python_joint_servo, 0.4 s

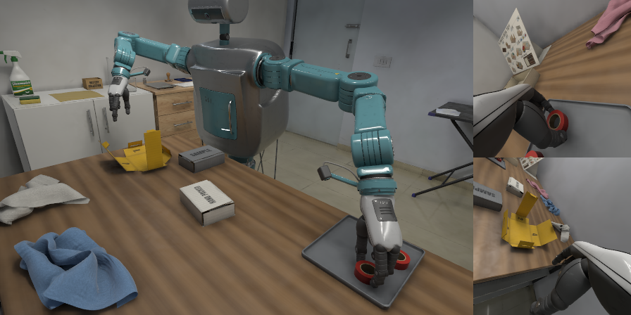R joints 136 67 -121 134 76 -50 38, 459 -205 113, 0 0 -100, 82 57 0, 56, tips 15 -2 124, 15 95 126, 7 44 74. L joints 92 84 -91 62 76 -44 33, 490 730 20, 0 0 -100, -71 -70 0, 23, tips 15 -20 124, 15 -72 125, 6 -43 70. Torso joints 189. Base. Camera 948 803 408, -69 -60 -40, -67 74 3
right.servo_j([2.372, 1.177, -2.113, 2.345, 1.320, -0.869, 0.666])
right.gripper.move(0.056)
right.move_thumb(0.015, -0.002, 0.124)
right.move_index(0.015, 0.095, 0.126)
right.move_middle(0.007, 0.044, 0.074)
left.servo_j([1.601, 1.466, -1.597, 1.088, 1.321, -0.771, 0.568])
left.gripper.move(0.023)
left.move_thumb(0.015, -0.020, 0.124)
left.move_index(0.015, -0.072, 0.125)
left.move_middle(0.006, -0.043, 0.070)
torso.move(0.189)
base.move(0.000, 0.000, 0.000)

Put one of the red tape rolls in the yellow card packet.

right.gripper.move(0.057)
right.move_thumb(0.015, -0.001, 0.124)
right.move_index(0.015, 0.096, 0.126)
left.servo_j([1.610, 1.470, -1.589, 1.094, 1.317, -0.786, 0.564])
left.gripper.move(0.008)
left.move_thumb(0.015, -0.030, 0.122)
left.move_index(0.016, -0.061, 0.123)
left.move_middle(0.006, -0.043, 0.065)
